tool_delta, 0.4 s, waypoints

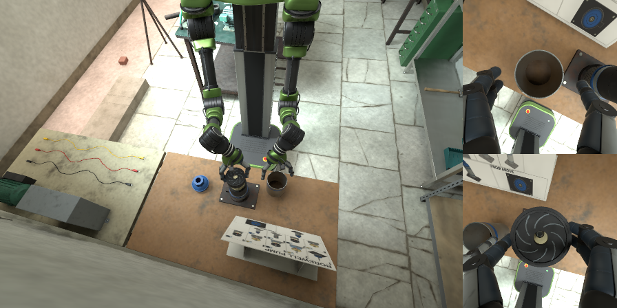R -75 903 376, 3 93 -38, -100 0 -8, 82, tips 0 -49 145, 12 50 146, -12 51 146. L 119 976 407, 6 93 -37, -99 0 -15, 120, tips 0 69 146, 12 -68 147, -12 -68 147. Base. Camera 1961, -9 87 48, 99 10 0

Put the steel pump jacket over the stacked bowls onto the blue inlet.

R493498521499498500485t500536493i500469496m500469497 L491499545500500500501t500500500i500500501m500500500 B500500500
